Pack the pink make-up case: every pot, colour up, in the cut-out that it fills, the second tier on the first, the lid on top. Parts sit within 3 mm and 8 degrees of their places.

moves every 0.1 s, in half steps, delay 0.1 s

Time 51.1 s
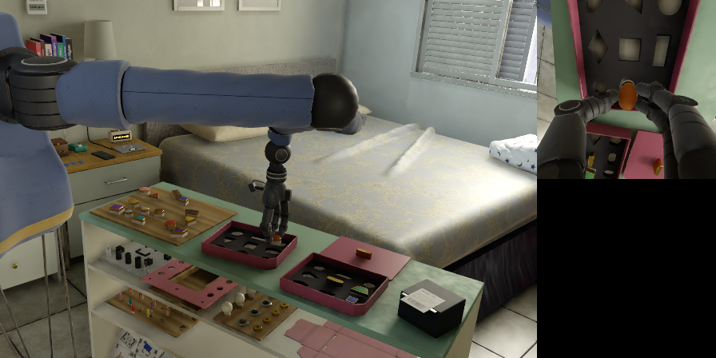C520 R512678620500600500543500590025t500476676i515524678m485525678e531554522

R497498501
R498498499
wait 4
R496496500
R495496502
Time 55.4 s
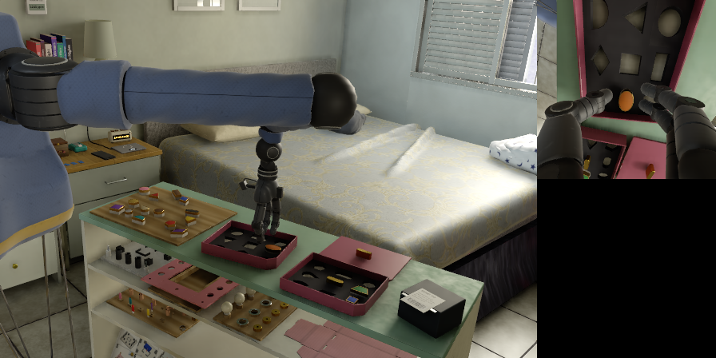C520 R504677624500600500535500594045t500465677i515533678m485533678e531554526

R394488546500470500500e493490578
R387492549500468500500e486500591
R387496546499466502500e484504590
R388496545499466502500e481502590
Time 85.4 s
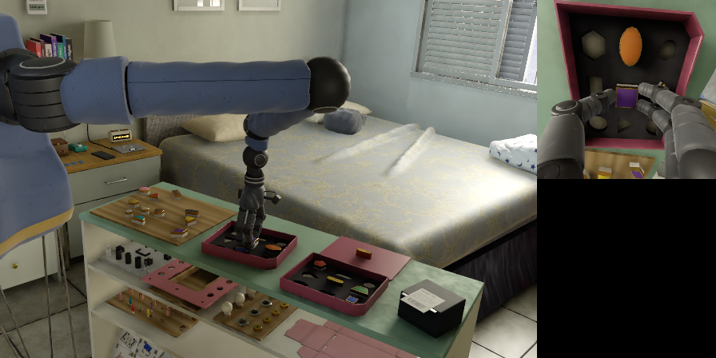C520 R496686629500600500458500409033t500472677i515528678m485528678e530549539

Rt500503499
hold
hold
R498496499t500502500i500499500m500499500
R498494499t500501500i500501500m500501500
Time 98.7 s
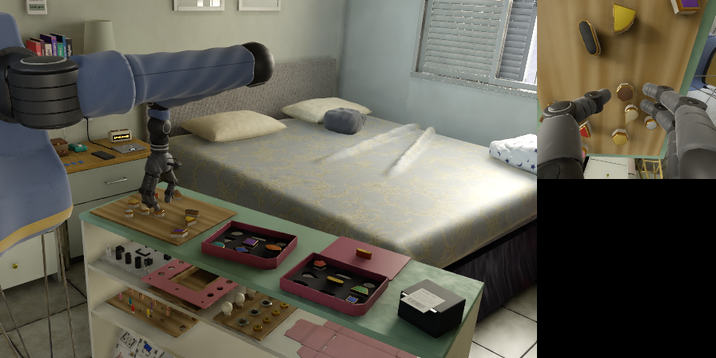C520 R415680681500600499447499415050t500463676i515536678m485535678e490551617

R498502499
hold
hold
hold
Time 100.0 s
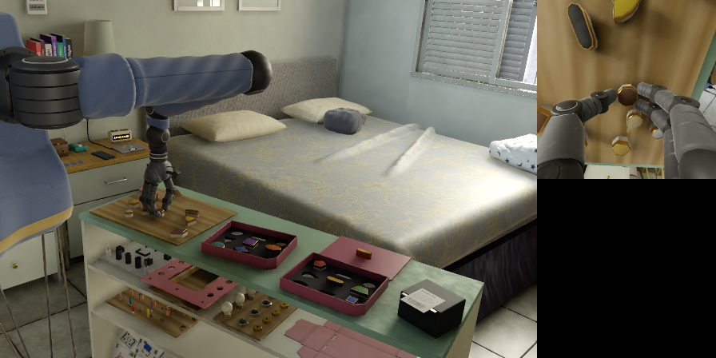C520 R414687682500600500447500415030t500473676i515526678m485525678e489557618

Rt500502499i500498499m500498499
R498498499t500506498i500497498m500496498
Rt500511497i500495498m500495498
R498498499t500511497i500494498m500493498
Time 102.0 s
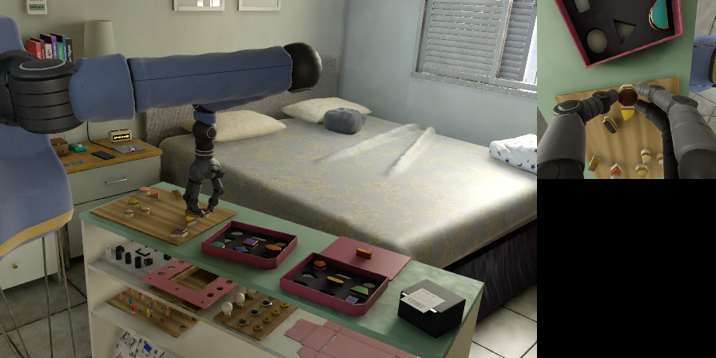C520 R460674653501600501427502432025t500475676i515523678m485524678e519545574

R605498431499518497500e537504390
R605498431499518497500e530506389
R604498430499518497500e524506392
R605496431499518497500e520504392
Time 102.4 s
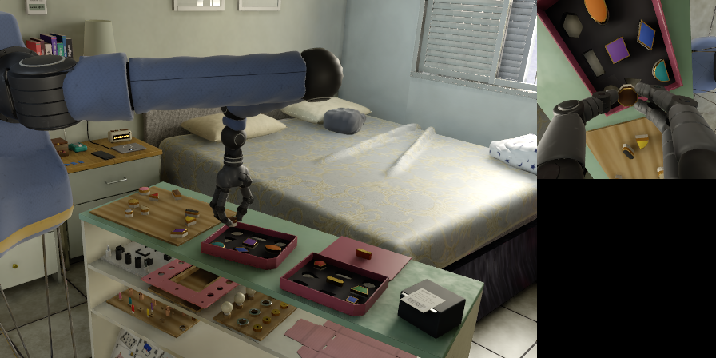C520 R483674638501600501418502443025t500475676i515523678m485524678e528545549

R605496431501518498500e514504393
R603500432501518498500e509508397
R604496433499518497500e505506409
R605496431499518497500e502508411
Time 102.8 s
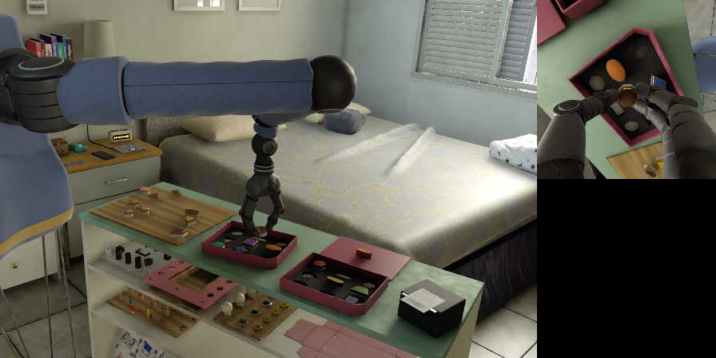C520 R507674623502600502411503455025t500475676i515523678m485524678e531546525

R605496431499520497500e500508415
R604498430499518497500e496510425
R604496433499518497500e495508431
R604498433499518497500e494512437
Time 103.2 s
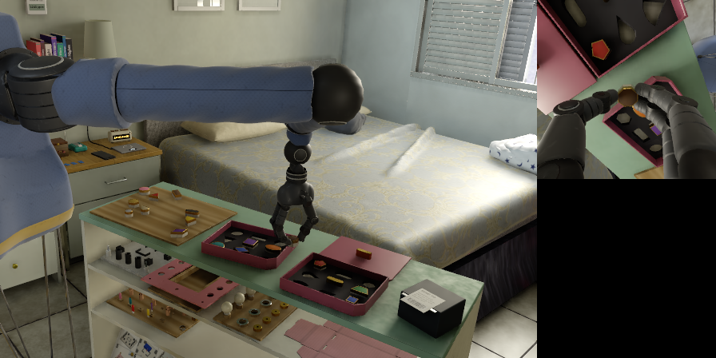C520 R534674606503600501405503469025t500475676i515523678m485524678e531548503

R604496433500518496500e493510443
R604498433500518496500e492510452
R604498433499518497500e494508462
R602504433499518497500i500494499m500492497e495510472
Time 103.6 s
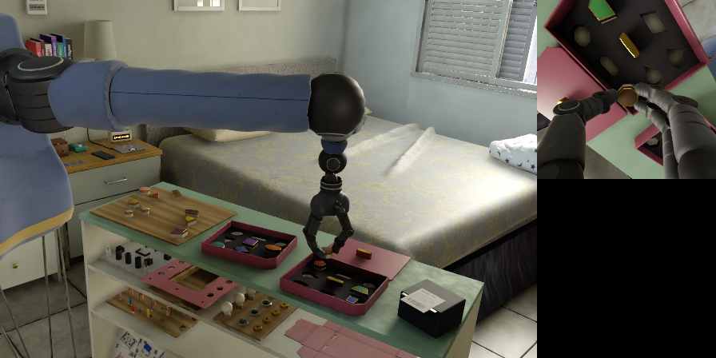C520 R557674591504600501402504482025t500475676i515523678m485524678e529549491

R589510440499516497500e497512477
R574514450499512497500e499510490
R555512464499510497500e500508496
R537510475499508497500e502506505
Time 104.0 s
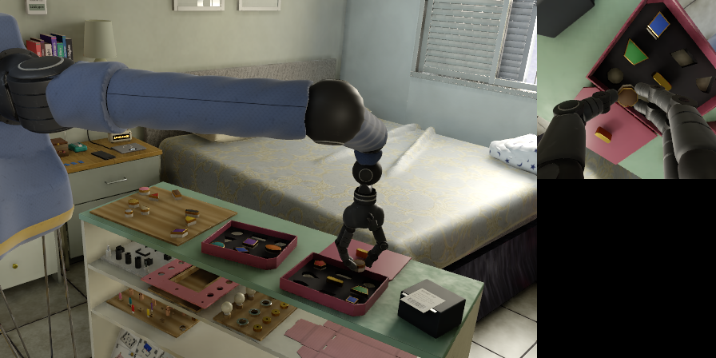C520 R575677580504600500400504492025t500475676i515523678m485524678e528551488

R517506486
R502502497
R497500501
R497498501501500498500
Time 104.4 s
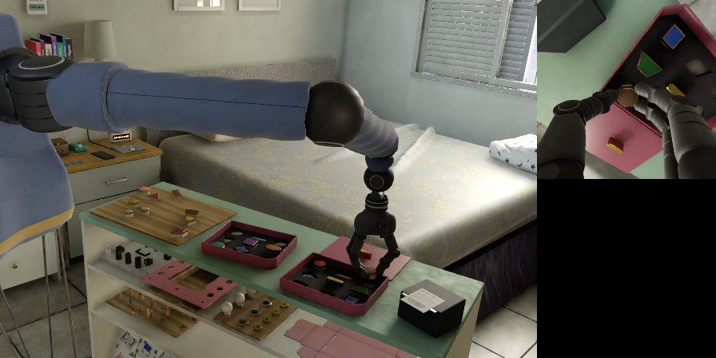C520 R580679577505600500400505496025t500475676i515523678m485524678e528551488

hold
hold
hold
hold
hold
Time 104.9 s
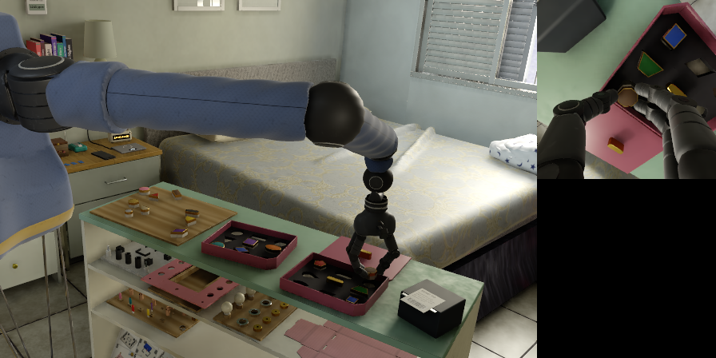C520 R580679577505600500400505496025t500475676i515523678m485524678e528551487

R497494501
hold
hold
R496496500
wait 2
R497506498500494496500t500507498i500496499m500494499
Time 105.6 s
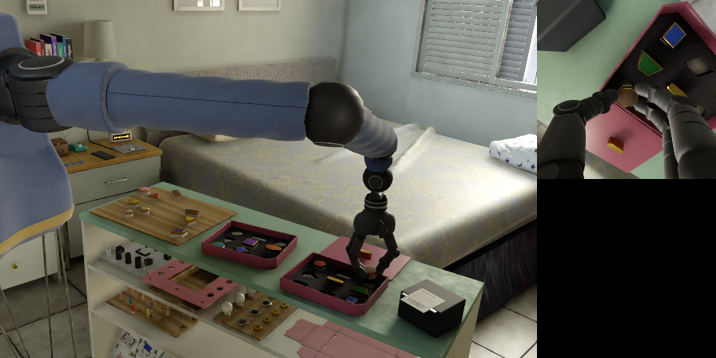C520 R580679577505600500400505496025t500475676i515523678m485524678e528551487

R497514498500490491500t500506498i500497499m500495499
R497518498500492491500t500505498i500498499m500496499
R497516498t500504499
R497512498501498498500
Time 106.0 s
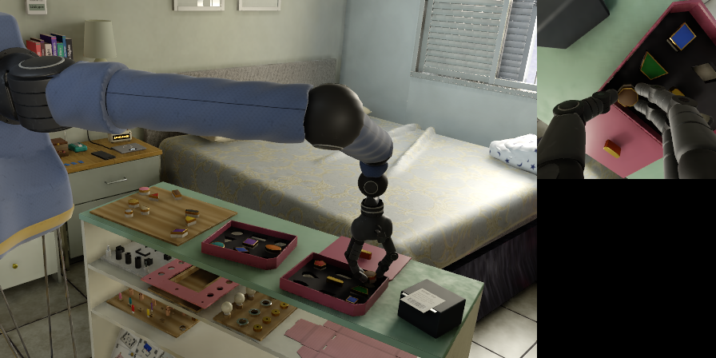C520 R580683577510599501401510490026t500475676i515523678m485524678e528552486

R497508501t500503499m500496499
R497506501i500498500
hold
R497498498
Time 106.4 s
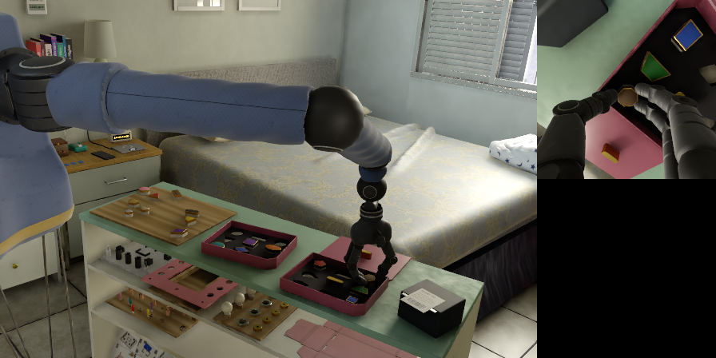C520 R580686577510599501401511490027t500475676i515524678m485524678e528553487

hold
hold
hold
Rt500502500i500499500m500498500
R497494501t500501500i500499500m500499500
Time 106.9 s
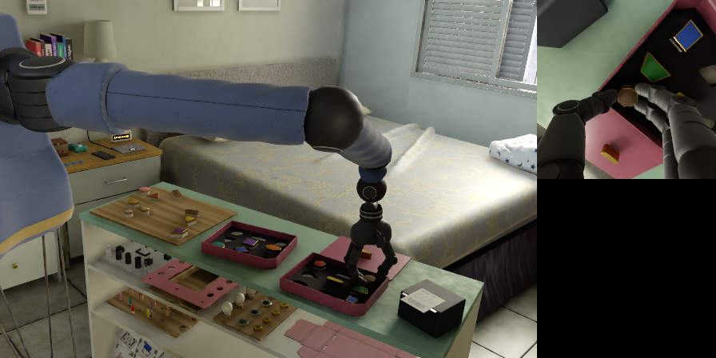C520 R580686577511599501401511490027t500475676i515524678m485524678e528553486

Rt500498500i500502500m500501500
R497494501t500497500i500503500m500503500
R498494499i500503500
R498492499i500502500
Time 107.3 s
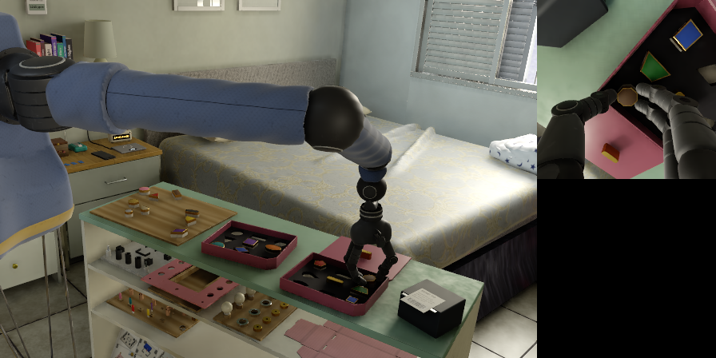C520 R580685577511599501401511490032t500472677i515526679m485527679e528553486

R497482498i500502500
R496472500
R497468501
R497472498
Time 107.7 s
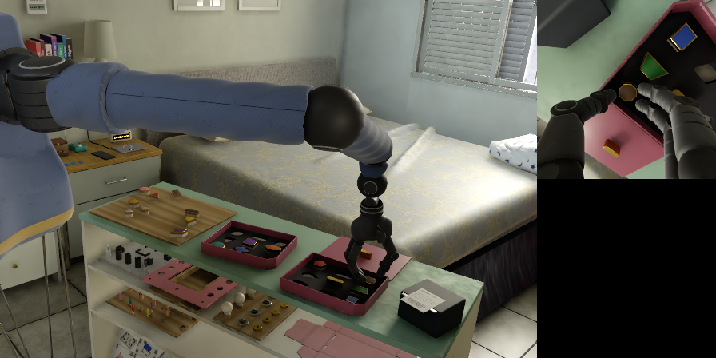C520 R580681577511599501401511490034t500471677i515528679m485527679e528552485

R497482498
R498490499
hold
hold
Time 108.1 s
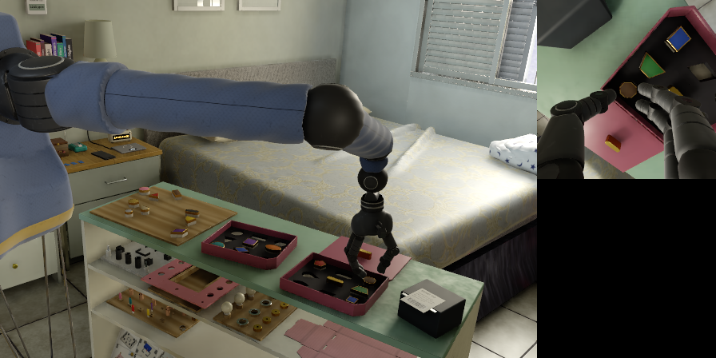C520 R580679577511599501401511490034t500471677i515528679m485527679e528552484

hold
hold
R482494508500502500500t500496500i500503500m500504500
R462490518
R445486529500502500500e503494515
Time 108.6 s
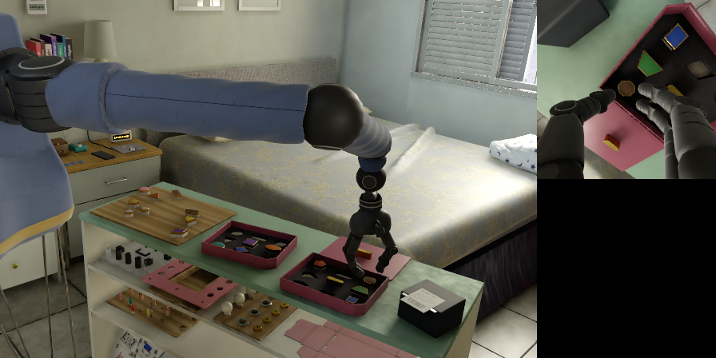C520 R578678578510599501401510491037t500469677i515529679m485529679e528552484

R429484536499504502500e504490521
R410486546499506502500e506494526
R395488556501506503500e507496536
R388492556501508503500
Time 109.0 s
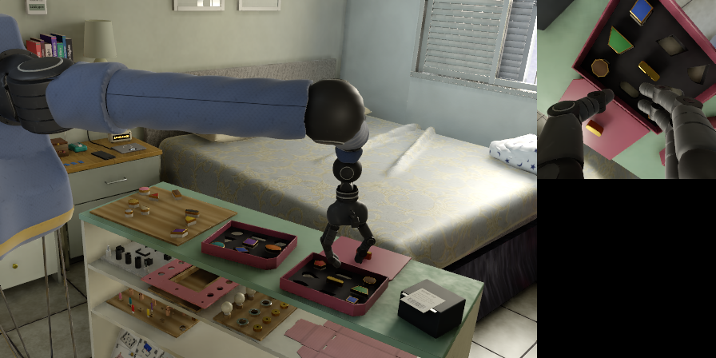C520 R561676587510599501401510494041t500467677i515531679m485531679e528550487

R388496556499508502500
R387498558498506503500
R389496559500506504500e509494562
R388496556501506503500e508494564
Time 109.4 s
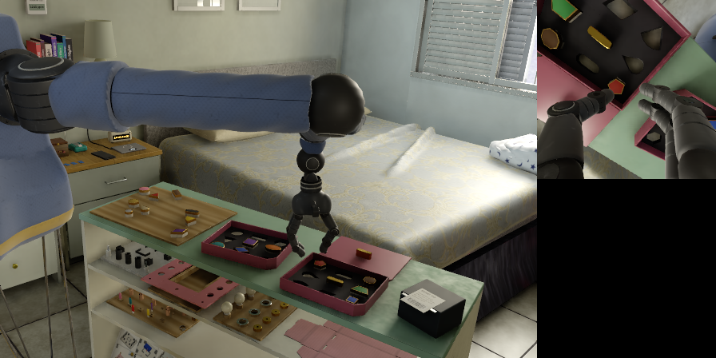C520 R537676599509600500400509499041t500467677i515531679m485531679e530550498

R388496556501506503500e506496570
R388496556500508504500e504500578
R390498557500508504500e502502582
R390496557501506503500e500504582
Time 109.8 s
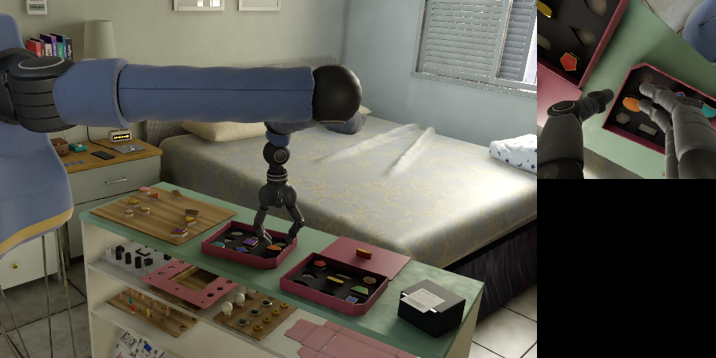C520 R510676613507600499400507506041t500467677i515531679m485531679e531548518

R390496557501506503500e497502588
R388498556501506503500e492502596
R390496557501506503500
R390496557501508503500
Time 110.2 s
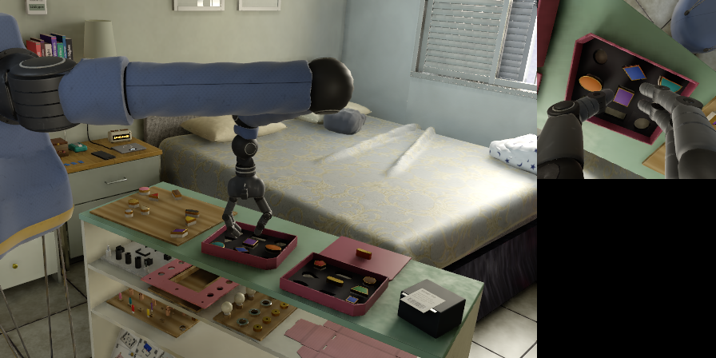C520 R490676624506600500401506510041t500467677i515531679m485531679e530548534

R390498557501508503500e479506603
R390496557501506503500
R388496556501506503500
R387498558501506503500e465512602
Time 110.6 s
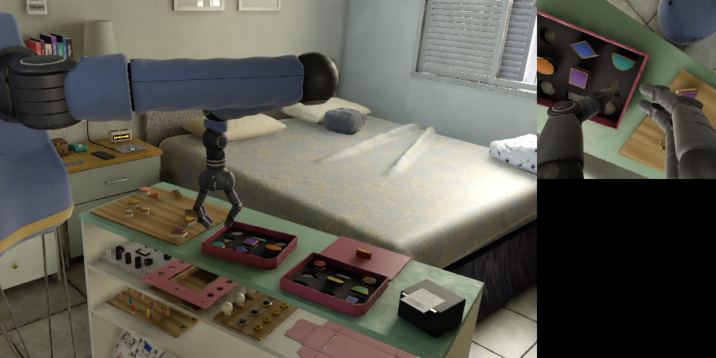C520 R466676637505600499401505515041t500467677i515531679m485531679e526548558

R389498559501506503500e456512606
R390496557501508503500e451512603
R388496556501508503500e449510600
R390496557501506503500
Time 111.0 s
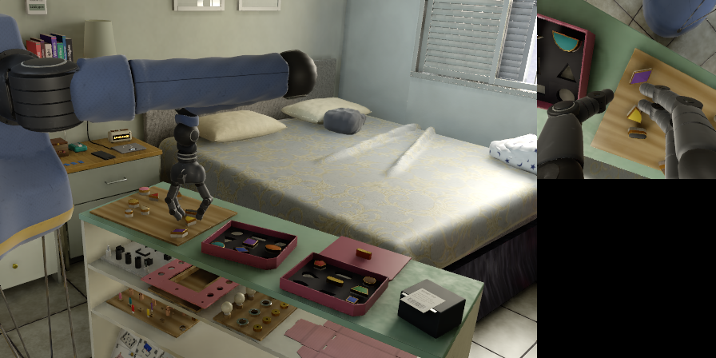C520 R442676649503600499402503521041t500467677i515531679m485531679e516551582

R388498556501506503500
R388500556501506503500
R389498559502508501500e434514589
R390500557502508501500e429512586
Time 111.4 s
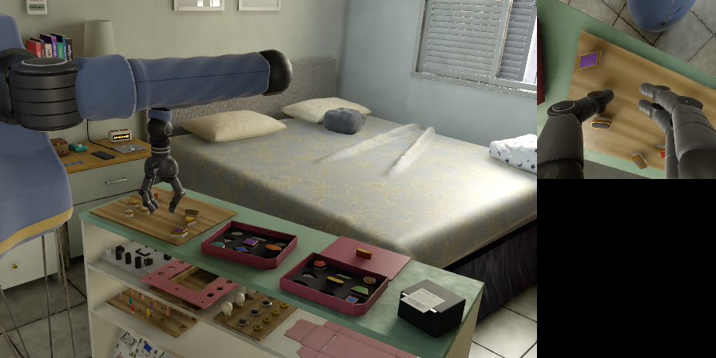C520 R418676662502600499403502525041t500467677i515531679m485531679e502554604

R392504554501506503500e417484586
R405510547501504503500e424478574
R422510541502504501500e439500555
R440516528502504501500e459522537
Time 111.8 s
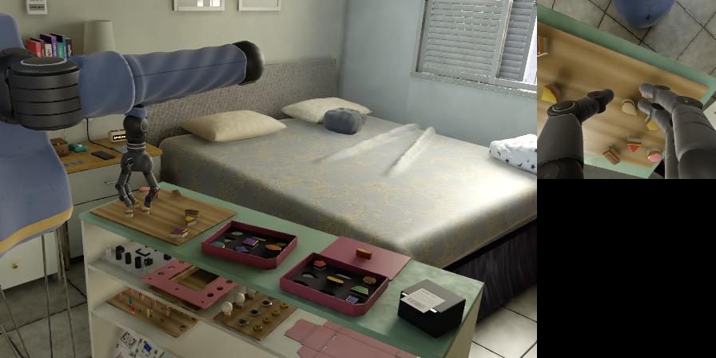C520 R397677673501600499405501530041t500467677i515531679m485531679e484551623

R459512520502504501500e470520525
R477508512e488508514
R489508503502500501500
hold
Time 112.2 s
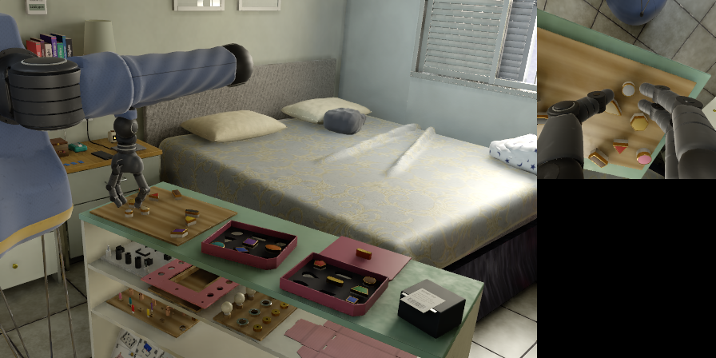C520 R389680677500600500405500532041t500467677i515531679m485531679e476554629

hold
hold
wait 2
R497500498
R497500496
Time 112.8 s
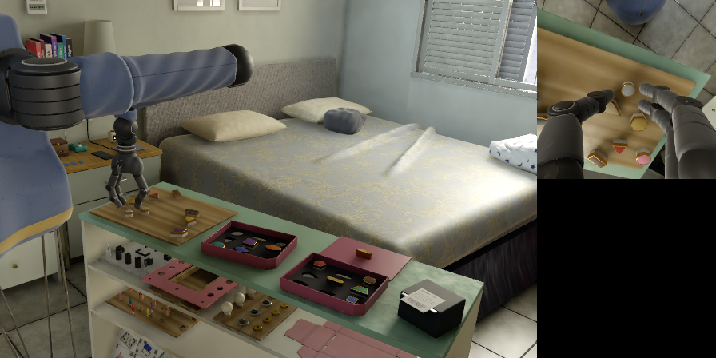C520 R389681677500600500405500531041t500467677i515531679m485531679e477554629

hold
R498498499
hold
R497500501t500504500i500495500m500495500
R497508501t500506500i500494500m500494500
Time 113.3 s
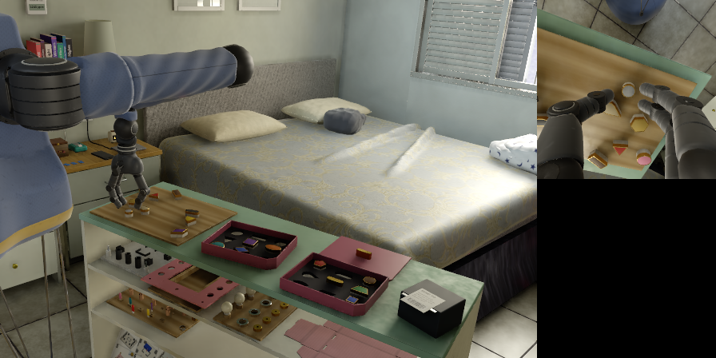C520 R389681677500600500405500532041t500468677i515531679m485531679e477555629

R496518500500502500500i500494500m500494500
R496524500t500506500i500493500m500494500
R497524501t500506500i500493500m500494500
R497516501t500506500i500493500m500494500
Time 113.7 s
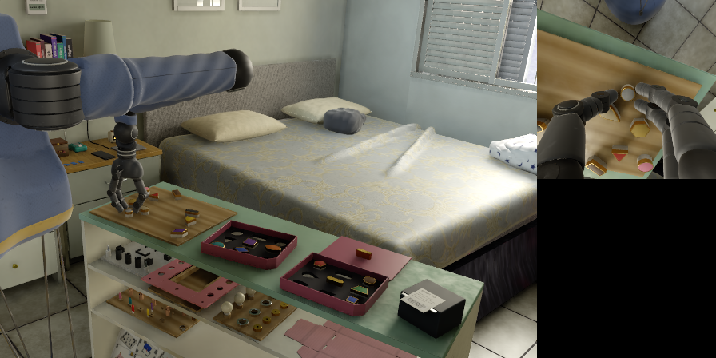C520 R389685677500600500405500532026t500475677i515523679m485524679e476557629

R498510499t500506499i500493499m500494499
Rt500501499i500497499m500494499
Rt500502499i500497499m500497499
Rt500506498i500495498m500495498
